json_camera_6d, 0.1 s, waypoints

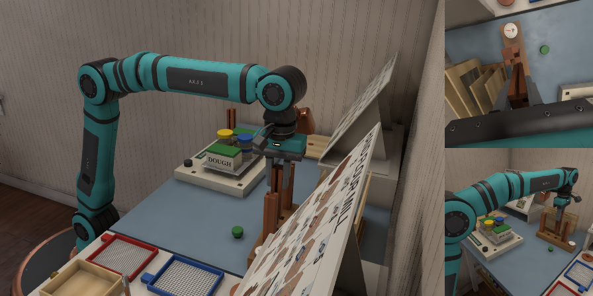R 129 78 841, 3 90 43, -91 -16 38, 26. Base. Camera 616, -2 -90 -44
{"arm": {"position": [0.129, 0.078, 0.841], "rotation": [-0.412, 0.404, -0.817, -0.911, -0.157, 0.382], "gripper": 0.026}, "base": [0.000, 0.000, 0.000]}

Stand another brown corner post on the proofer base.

{"arm": {"position": [0.129, 0.072, 0.837], "rotation": [-0.421, 0.403, -0.813, -0.907, -0.162, 0.389], "gripper": 0.000}, "base": [0.000, 0.000, 0.000]}
